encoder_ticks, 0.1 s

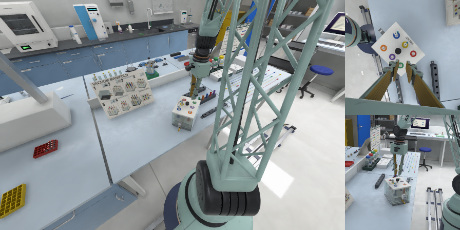R joints 33 20 125 4 36 70, 513 -300 224, 1 4 -100, 96 -29 0, 28. Torso joints 159. Base. Head -33 48. Camera 47 168 727, 57 -36 -74, -54 -84 0
2427,2277,3467,2096,2458,2846,28,159,0,0,2048,1678,2592

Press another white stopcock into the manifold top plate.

2458,2289,3455,2070,2459,2637,28,159,0,0,2048,1678,2592
